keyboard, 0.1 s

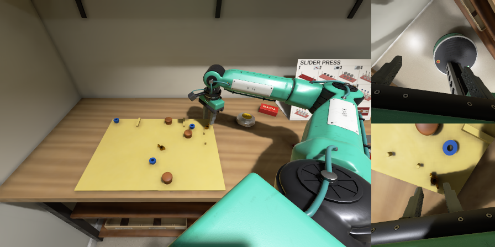R 107 459 546, -1 100 0, -54 0 84, 37. L -460 200 -61, 0 100 -1, 80 0 61, 110. Base. Head -37 42. Camera 528, 0 67 75, 100 0 0

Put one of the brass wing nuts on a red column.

R> a1 f1
